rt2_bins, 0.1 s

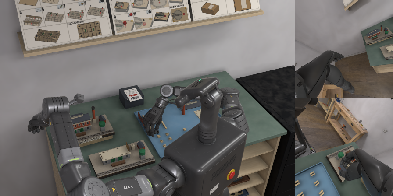R 427 -189 119, -2 11 -99, -12 99 11, 14, tips 15 33 125, 24 61 125, 7 61 125, -10 40 66, -21 39 59. L 382 395 501, 0 0 -100, -100 0 0, 96, tips 15 12 123, 21 -106 124, 4 -106 125, -13 -107 122, -28 -104 102. Base. Camera -587 888 1454, 56 -57 -60, -71 -71 1

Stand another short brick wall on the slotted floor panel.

0 119 109 126 128 128 147 218 128 128 128 128 128 128 128 128 128 128 128 128 128 128 128 128 128 128 128 128 128 0 128 128 128 128 128 128 128 128 128 128 128 128 128 128 128 128 128 128
